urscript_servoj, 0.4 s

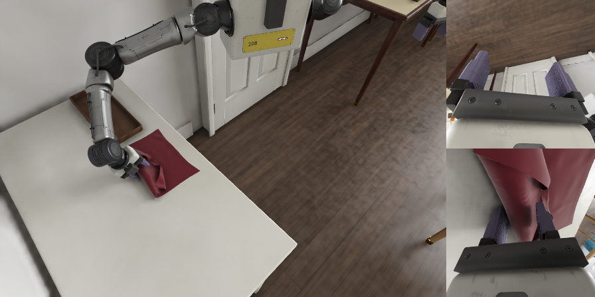R joints 33 81 -51 81 107 -84 -31, 379 -576 25, -18 38 -91, -38 82 42, 47. L joints 42 115 -33 119 112 -91 13, 288 534 313, 0 0 -100, 0 -100 0, 94. Torso joints 265. Base. Camera 980 -432 860, -58 16 -80, 27 96 0
servoj([0.5782, 1.4130, -0.8814, 1.4164, 1.8666, -1.4726, -0.5483]) # right
rq_move(126) # right
servoj([0.7271, 2.0063, -0.5680, 2.0686, 1.9494, -1.5924, 0.2352]) # left
rq_move(0) # left
set_torso([0.265])
set_base([0.000, 0.000, 0.0000])

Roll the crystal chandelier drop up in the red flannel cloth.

servoj([0.5759, 1.4132, -0.8821, 1.4176, 1.8673, -1.4688, -0.5486]) # right
rq_move(235) # right
set_base([0.000, 0.000, -0.0002])
